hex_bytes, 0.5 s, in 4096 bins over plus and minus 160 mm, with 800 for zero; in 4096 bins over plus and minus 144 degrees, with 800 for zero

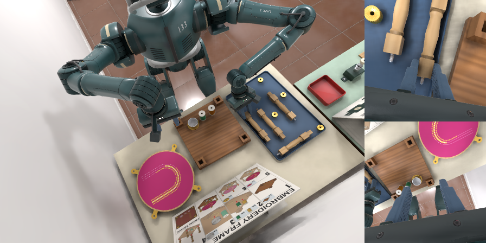R -166 635 261, 0 100 0, -96 0 -27, 48. L 117 954 416, 22 91 -34, -85 1 -53, 24. Base. Camera 982, -17 91 38, 98 18 0

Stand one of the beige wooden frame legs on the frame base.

8008008008008008008F78BD8146848057F07F3FFF800800800
